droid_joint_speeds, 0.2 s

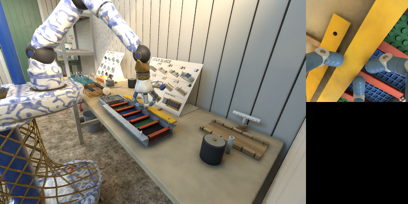R joints 48 41 -4 95 11 40 121, 405 -388 59, 11 0 -99, -99 0 -11, 31, tips 0 -30 134, 16 13 130, -16 13 130. Torso joints 579. Base. Camera 27 -889 348, 60 71 -38, 77 -63 4

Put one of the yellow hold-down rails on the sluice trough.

[0.00, 0.01, 0.00, 0.00, 0.00, -0.01, 0.00, 0.89, 0.000, 0.000, 0.000, 0.000, 0.000, 0.000, 0.000, 0.000, 0.000, 0.000, 0.000, 0.000, 0.00]
